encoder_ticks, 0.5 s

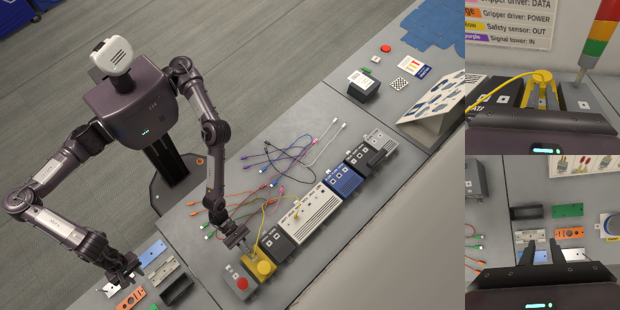R joints 124 71 -127 99 -71 4 -64, 516 -412 212, 24 0 -97, 0 -100 0, 30. L joints 83 -12 -144 52 -24 -50 -17, 729 -32 91, 96 0 -28, 0 -100 0, 12. Torso joints 760. Base. Camera 947 -147 1438, -40 24 -88, 66 74 -10
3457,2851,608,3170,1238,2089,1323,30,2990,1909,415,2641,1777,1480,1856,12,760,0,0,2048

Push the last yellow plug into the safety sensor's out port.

3454,2848,608,3165,1240,2091,1322,30,2943,1923,451,2594,1821,1505,1774,0,760,0,0,2048
